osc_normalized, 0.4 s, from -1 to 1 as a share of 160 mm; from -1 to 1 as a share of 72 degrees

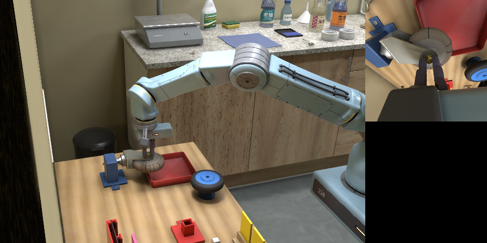R 636 -324 100, 1 0 -100, -100 7 -1, 12. Base. Camera 904 829 795, -28 -85 -45, -95 31 2

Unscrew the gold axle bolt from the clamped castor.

[-0.017, 0.027, -0.002, -0.002, 0.002, 0.687, 1.00, 0.000, 0.000, 0.000]
